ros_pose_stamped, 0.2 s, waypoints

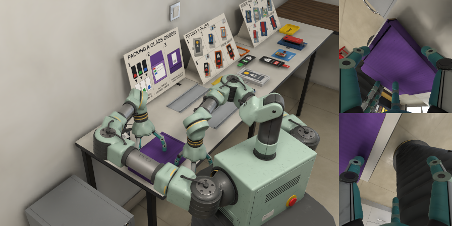R 301 54 78, 0 0 -100, -94 -34 0, 142, tips 0 -82 147, 71 41 147, -71 41 147. L 496 149 84, -26 0 -97, 97 3 -26, 123, tips 0 70 147, 60 -35 147, -60 -34 147. Base. Camera -509 704 1134, 67 -44 -60, -55 -83 0
right_pose: {position: {x: 0.3012, y: 0.0545, z: 0.0784}, orientation: {x: 0.817, y: -0.576, z: -0.001, w: 0.000}}
right_gripper: {position: 0.1421}
right_thumb: {thumb_x: 0.0000, thumb_y: -0.0820, thumb_z: 0.1466}
right_index: {index_x: 0.0709, index_y: 0.0412, index_z: 0.1467}
right_middle: {middle_x: -0.0710, middle_y: 0.0413, middle_z: 0.1465}
left_pose: {position: {x: 0.4965, y: 0.1490, z: 0.0837}, orientation: {x: -0.689, y: -0.713, z: 0.092, w: 0.092}}
left_gripper: {position: 0.1234}
left_thumb: {thumb_x: 0.0000, thumb_y: 0.0703, thumb_z: 0.1468}
left_index: {index_x: 0.0602, index_y: -0.0347, index_z: 0.1465}
left_middle: {middle_x: -0.0602, middle_y: -0.0345, middle_z: 0.1466}
base: {forward: 0.0000, left: 0.0000, turn_left: 0.000}

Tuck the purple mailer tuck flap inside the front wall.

right_pose: {position: {x: 0.3013, y: 0.0548, z: 0.0779}, orientation: {x: 0.818, y: -0.576, z: -0.001, w: 0.001}}
right_thumb: {thumb_x: 0.0000, thumb_y: -0.0818, thumb_z: 0.1472}
right_index: {index_x: 0.0707, index_y: 0.0409, index_z: 0.1466}
right_middle: {middle_x: -0.0708, middle_y: 0.0410, middle_z: 0.1462}
left_pose: {position: {x: 0.4904, y: 0.1543, z: 0.0816}, orientation: {x: -0.670, y: -0.734, z: 0.073, w: 0.084}}
left_gripper: {position: 0.1231}
left_index: {index_x: 0.0601, index_y: -0.0345, index_z: 0.1468}
left_middle: {middle_x: -0.0605, middle_y: -0.0347, middle_z: 0.1462}
base: {forward: 0.0000, left: -0.0001, turn_left: 0.000}
